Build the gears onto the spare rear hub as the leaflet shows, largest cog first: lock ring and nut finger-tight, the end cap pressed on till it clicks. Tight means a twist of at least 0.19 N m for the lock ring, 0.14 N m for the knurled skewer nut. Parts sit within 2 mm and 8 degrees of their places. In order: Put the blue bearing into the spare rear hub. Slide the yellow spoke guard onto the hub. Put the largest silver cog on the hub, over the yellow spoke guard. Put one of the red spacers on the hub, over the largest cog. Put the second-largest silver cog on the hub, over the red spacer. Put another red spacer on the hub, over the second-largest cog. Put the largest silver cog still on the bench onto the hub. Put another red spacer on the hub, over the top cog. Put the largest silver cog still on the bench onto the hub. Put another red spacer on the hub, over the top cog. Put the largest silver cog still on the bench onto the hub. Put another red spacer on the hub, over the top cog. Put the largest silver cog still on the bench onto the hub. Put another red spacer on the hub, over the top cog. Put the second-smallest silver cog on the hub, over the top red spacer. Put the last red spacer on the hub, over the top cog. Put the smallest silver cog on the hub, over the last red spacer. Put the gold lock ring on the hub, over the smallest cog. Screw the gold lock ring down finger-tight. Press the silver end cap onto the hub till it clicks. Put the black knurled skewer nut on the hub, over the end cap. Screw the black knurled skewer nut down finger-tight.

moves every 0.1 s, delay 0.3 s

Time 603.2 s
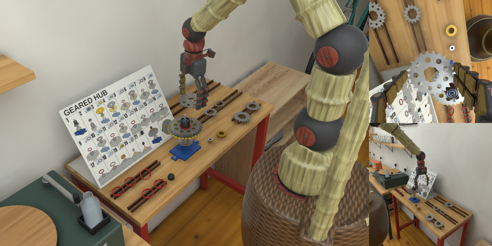C536 R505681529497600504561505421098e562549464

R496498484
R496506486499499501500
R497512486500499501500
R499519490
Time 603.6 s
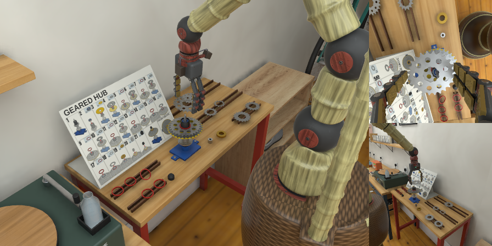C536 R501676515497600506563507422098e565545454

R500522495
R501521499
R501514500
R501506500
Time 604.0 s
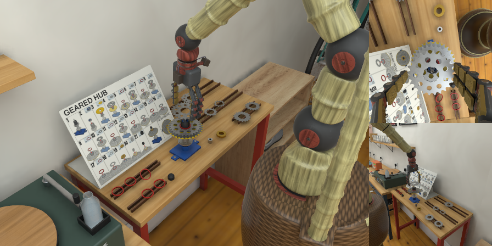C536 R499681509496600506563507423098e564546454

hold
hold
hold
hold
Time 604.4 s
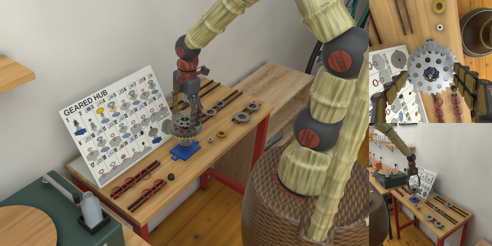C536 R499689509496600505563507423098e561548456

hold
hold
R501499501
hold
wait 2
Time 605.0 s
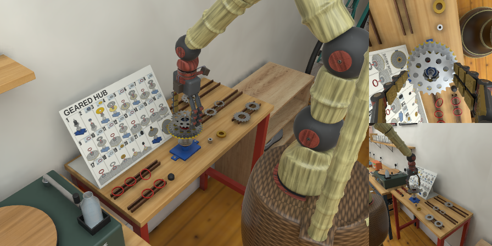C536 R499689509496600506563507423098e561548456

R502500499501500500500
R503502499
R502502499
R501501500
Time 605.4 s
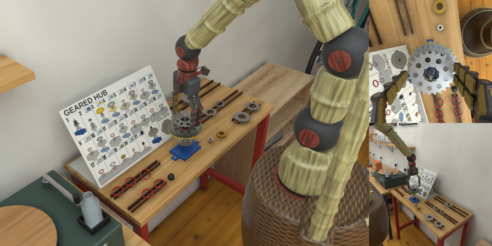C536 R499689510496600506563507423098e561549457

R500501502
R500500503
R500499501
R499499500
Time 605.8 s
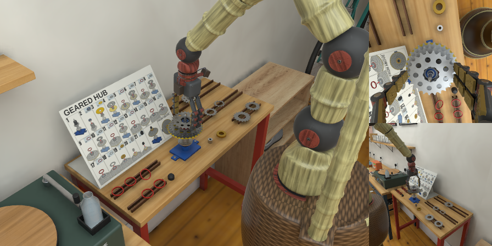C536 R499690509496600506563508423098e560549457

R500499500499500499500
R501500501497500498500
R501500500497500498500
R501499500
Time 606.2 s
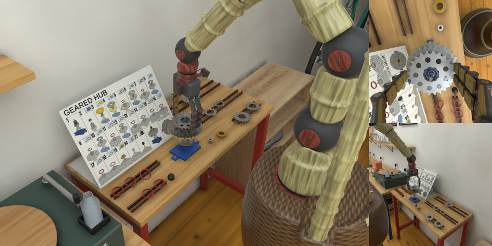C536 R499691510496600506563507423098e560549457

hold
hold
R501505500499500500500
R501512500498500499500
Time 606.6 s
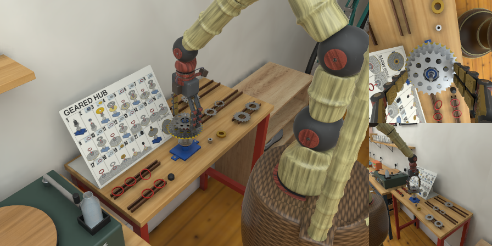C536 R499691510499600503563503423098e558550459

R501513500
R501508500500500499514
R501503500500500500511
hold
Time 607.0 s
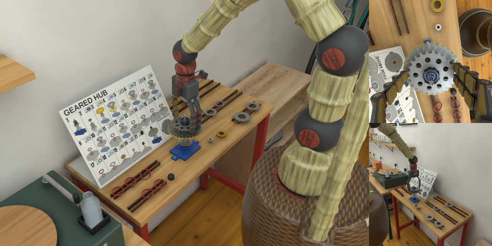C536 R499695510500600501563501423098e556551461

hold
hold
hold
R501497499
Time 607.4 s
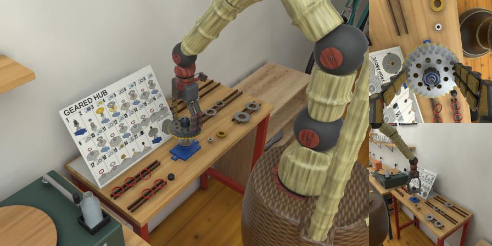C536 R499696510500600501563500423107e554552462

R501491499
R501482499
R501469500
R501461499
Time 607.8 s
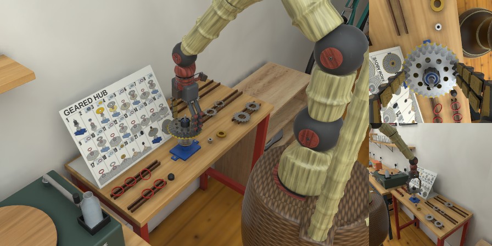C536 R499696510500600501563500423109e555552462

R499464495
R496476488500499500460
R491494479500497499460
R486510471500496499460
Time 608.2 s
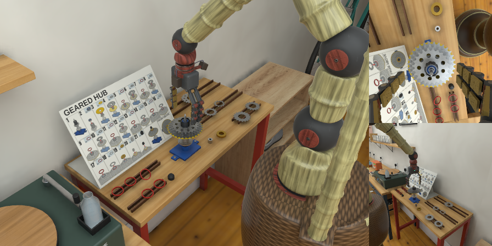C536 R499683510500600501563501423109e560548458

R483521464499496500500
R482524461499496501500
R483526459499496501460
R484526459499496501460
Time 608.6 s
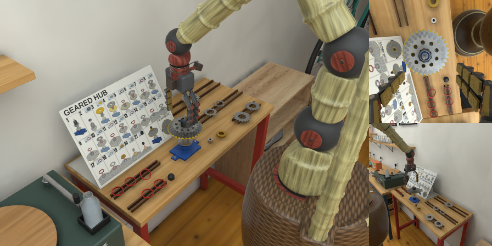C536 R494683500501600502567501425107e560547453

R483526459499496501462
R483526460499495501500
R482527460499495501500
R483527462499496501500
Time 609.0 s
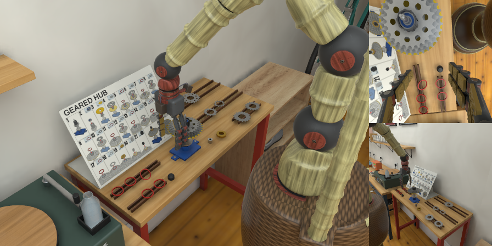C536 R486694482501600501571500429074e553550451

R488528470499497501500
R492528480499498501500
R497523490
R500515497
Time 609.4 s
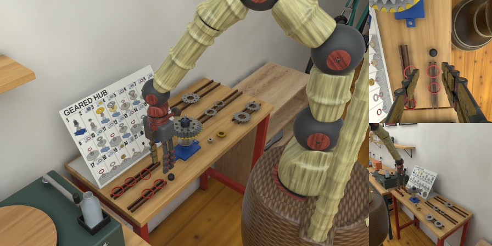C536 R478707465501600501575500434050e542555447

R501506501
R502501501
hold
hold
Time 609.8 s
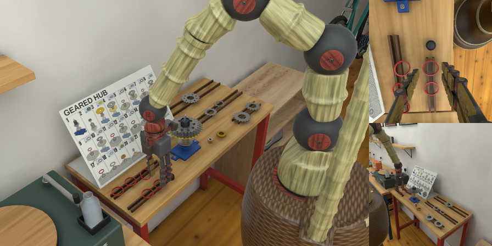C536 R476716461501600501576500435050e535561447

R500505500
R501512501
R502513501
R502509501
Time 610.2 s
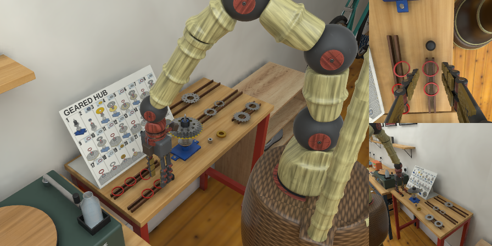C536 R476716461500600500576500435050e535561447

R501504500
hold
hold
R501498501500500500479
